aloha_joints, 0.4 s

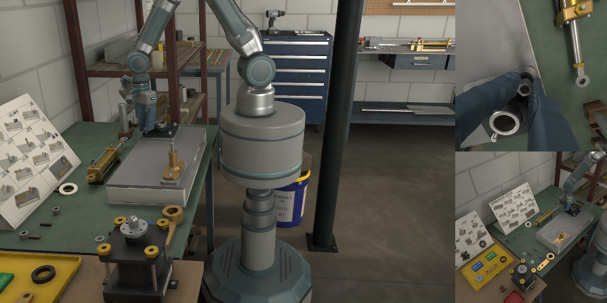R joints -21 25 124 0 30 142, 442 156 931, 1 1 -100, 86 -52 0, 18. Torso joints 207. Base. Camera -32 1458 1441, 11 -91 -41, -99 -12 0
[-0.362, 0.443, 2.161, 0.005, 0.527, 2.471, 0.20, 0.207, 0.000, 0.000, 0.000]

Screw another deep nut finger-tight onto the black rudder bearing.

[-0.366, 0.440, 2.156, -0.011, 0.556, 2.892, 0.00, 0.207, 0.000, 0.000, 0.000]
